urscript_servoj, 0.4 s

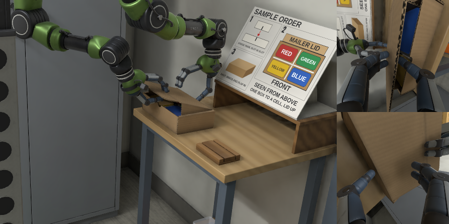R joints -15 36 46 -8 -84 -154, 558 -84 94, -64 0 -77, -75 22 62, 80, tips 0 -49 145, 12 48 147, -12 48 147. L joints -58 -5 96 -19 -74 57, 436 -94 105, 90 -10 -42, -43 0 -90, 18, tips 0 18 145, 12 -16 146, -12 -17 146. Torso joints 735. Base. Camera -434 -1483 706, 50 78 -38, 85 -52 7
servoj([-0.2628, 0.6306, 0.8003, -0.1366, -1.4730, -2.6872]) # right
rq_move(94) # right
set_thumb([0.000, -0.049, 0.145]) # right
set_index([0.012, 0.048, 0.147]) # right
set_middle([-0.012, 0.048, 0.147]) # right
servoj([-1.0159, -0.0928, 1.6693, -0.3353, -1.2885, 0.9866]) # left
rq_move(219) # left
set_thumb([0.000, 0.018, 0.145]) # left
set_index([0.012, -0.016, 0.146]) # left
set_middle([-0.012, -0.017, 0.146]) # left
set_torso([0.735])
set_base([0.000, 0.000, 0.0000])

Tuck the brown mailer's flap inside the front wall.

servoj([-0.2633, 0.6462, 0.7667, -0.1320, -1.4807, -2.6758]) # right
set_index([0.012, 0.048, 0.146]) # right
set_middle([-0.012, 0.048, 0.146]) # right
servoj([-1.0999, -0.2220, 1.7554, -0.4381, -1.1583, 1.0218]) # left
rq_move(217) # left
set_thumb([0.000, 0.019, 0.145]) # left
set_index([0.012, -0.017, 0.146]) # left
set_base([0.000, 0.000, 0.0004])
